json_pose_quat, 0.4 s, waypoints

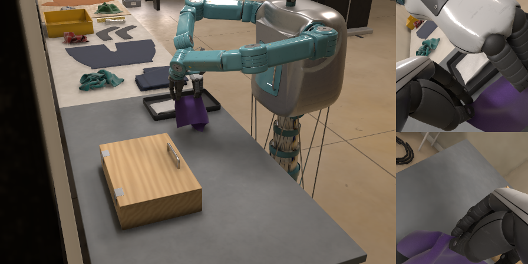R 443 -27 1015, 0 1 -100, 0 100 1, 0, tips 15 41 123, 20 56 125, 5 56 124. L 528 -24 1014, 0 -1 -100, 0 100 -1, 0, tips 16 -42 123, 21 -56 124, 4 -54 124. Base. Camera 1010 1498 1736, -31 -82 -48, -94 35 0
{"right": {"position": [0.443, -0.027, 1.015], "rotation": [0.001, 0.001, -1.000, -0.003], "gripper": 0.000, "thumb": [0.015, 0.041, 0.123], "index": [0.020, 0.056, 0.125], "middle": [0.005, 0.056, 0.124]}, "left": {"position": [0.528, -0.024, 1.014], "rotation": [0.000, 0.000, -1.000, 0.004], "gripper": 0.000, "thumb": [0.016, -0.042, 0.123], "index": [0.021, -0.056, 0.124], "middle": [0.004, -0.054, 0.124]}, "base": [0.000, 0.000, 0.000]}

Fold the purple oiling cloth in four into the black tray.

{"right": {"position": [0.443, -0.026, 1.015], "thumb": [0.017, 0.054, 0.118], "index": [0.020, 0.047, 0.121], "middle": [0.004, 0.052, 0.122]}, "left": {"thumb": [0.017, -0.055, 0.118], "index": [0.020, -0.046, 0.121], "middle": [0.004, -0.051, 0.122]}}
